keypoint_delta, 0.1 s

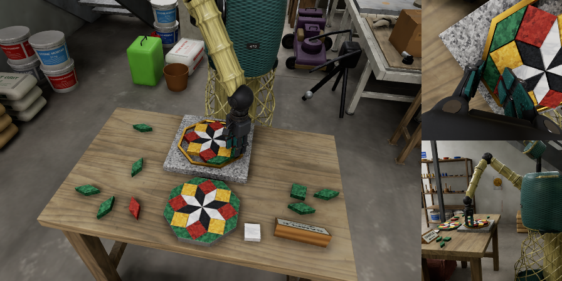R 102 782 785, 0 100 1, -57 -1 82, 40. Base. Camera 852, 0 69 72, 100 -1 0

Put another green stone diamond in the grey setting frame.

R500500500505499493495499507 B500500500
